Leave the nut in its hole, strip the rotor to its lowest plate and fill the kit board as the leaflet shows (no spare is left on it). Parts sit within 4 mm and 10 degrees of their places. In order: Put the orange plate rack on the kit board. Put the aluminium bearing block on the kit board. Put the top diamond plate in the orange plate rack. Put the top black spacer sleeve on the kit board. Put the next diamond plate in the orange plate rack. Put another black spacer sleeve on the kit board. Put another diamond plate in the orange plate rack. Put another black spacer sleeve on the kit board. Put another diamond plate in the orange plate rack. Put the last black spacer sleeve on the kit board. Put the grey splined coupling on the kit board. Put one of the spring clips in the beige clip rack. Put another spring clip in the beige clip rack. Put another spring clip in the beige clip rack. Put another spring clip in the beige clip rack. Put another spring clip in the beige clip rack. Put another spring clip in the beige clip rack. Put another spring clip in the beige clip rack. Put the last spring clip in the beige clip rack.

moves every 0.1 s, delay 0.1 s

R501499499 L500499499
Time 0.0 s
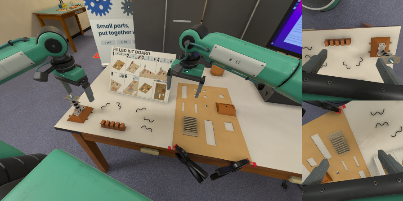C544 R532590351500600500409500542110e602548291 L426591344500600499409500542110e353560294

hold
R500499498 L501499499
R500499498
L502498499
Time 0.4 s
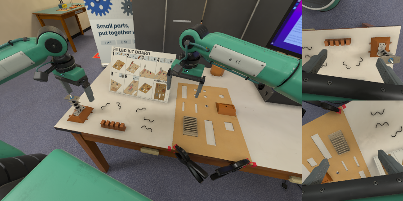C544 R532590351500600500409500542110e602548291 L426591344500600499409500542110e353560294

L502498500501500500500
L502499500501499499500
L502499500501499499500
L503498501
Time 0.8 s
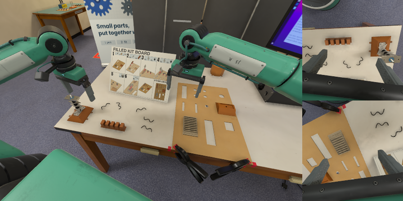C544 R532590351500600500409500542110e602548291 L427590345500600500409500541110e353560294

L504498502501500499500
L504498502502499499500
L504498502
L504497502501499499500
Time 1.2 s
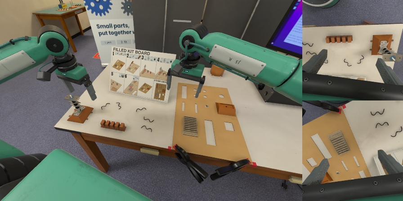C544 R532590351500600500409500542110e602548291 L428590346501600502408501540110e353559295

Re498501502 L504497503502499499500e502502505
L505497504502499499500
L505497504502499499500
L505497504502498499500
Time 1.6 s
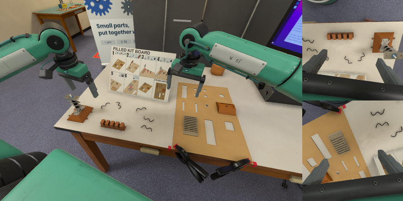C544 R532589351500600500409500542110e602547291 L430588348503600504408501539110e354558297

L505497504502498498500
L505496504503498498500
L505496505
L505495505503498499500
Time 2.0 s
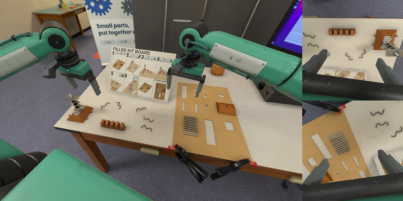C544 R532589351500600500409500542110e602547291 L432588351505600507407502536110e354557298

L505495505503498499500
L504494505503498499500
L503494506503498498500
L503494506503497498500
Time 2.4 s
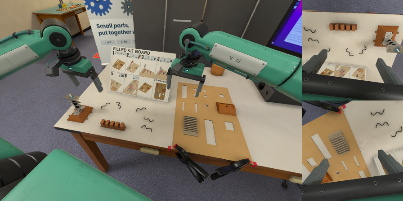C544 R532589351500600500409500542110e602547291 L434586354507599512406502534110e355556299

L503494506503497499500
L503494506503497499500e501494503
L502494507503497499500e501495501
L501494506504496498500e501497501
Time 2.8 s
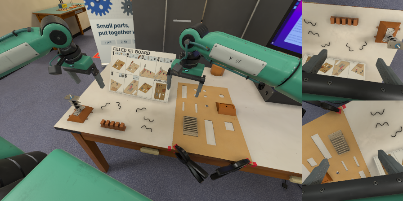C544 R532590351500600500409500542110e602547291 L434585357508598516404503529110e355556299

L501493506504496498500e500499501
L500492506504496498500e501499501
L499492507503496498500e501499501
L499492507503496498500e498486496
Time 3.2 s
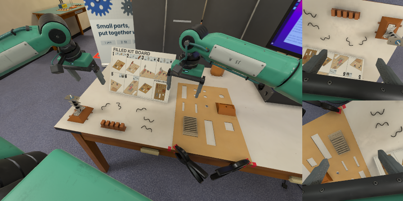C544 R532590351500600500409500542110e602547291 L434582360509597521403504524110e355556299

Re499501501 L498492507504496498500e500499500
L497495507505495498500e500505499
L495496506504495498500e500508499
L496490507504495498500e499501499
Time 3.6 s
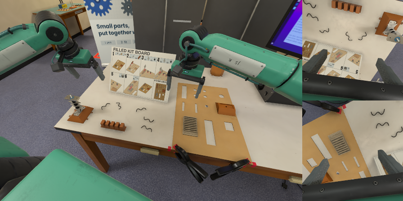C544 R532590351500600500409500542110e602547291 L433579364511596527402506518110e355556298

L495492506504495498500e499502498
L495493506503494497500e498503497
L494493506503494497500e498503496
L494493506503495497500
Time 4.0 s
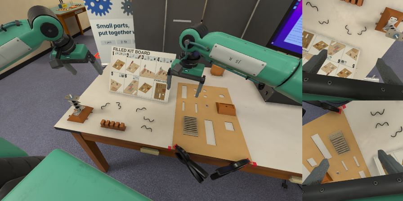C544 R532589351500600500409500542110e602547291 L430576367512594533401509510110e354557297

L493494505503495497500
L493494505504494496500
L493494505504494496500
L493495504503495496500
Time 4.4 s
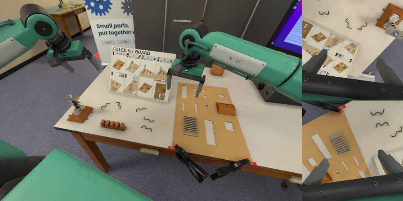C544 R532589351500600500409500542110e602547291 L427574370514591538401514502110e353558294

L492496504502495496500
L493496504503495496500
L494496505503495496500
L494497504503495496500
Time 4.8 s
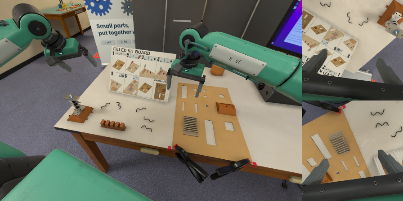C544 R532590351500600500409500542110e602547291 L424573372516589543402520496110e352560291

L493498504502495496500
L494498504502496495500
L495498504502496495500
L496498503502496495500
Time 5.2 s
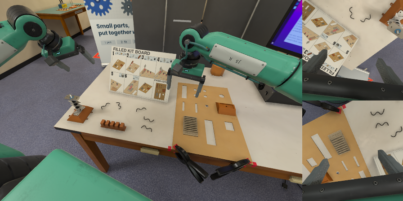C544 R532590351500600500409500542110e602547291 L421573374519587546404527490110e351562289

L496498503502496496500e502516500
L497499503502496496500e506533508
L497499504502496495500e514551517
L498501505502496494500
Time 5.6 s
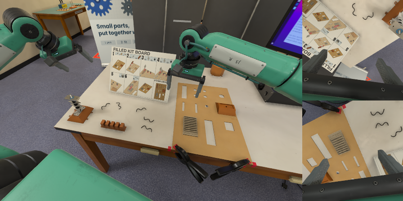C544 R532590351500600500409500542110e602547291 L419573376521585549406532486110e351570289

L501500506502497494500
L503500506502497494500
L502500504502498495500
L500500501501498496500
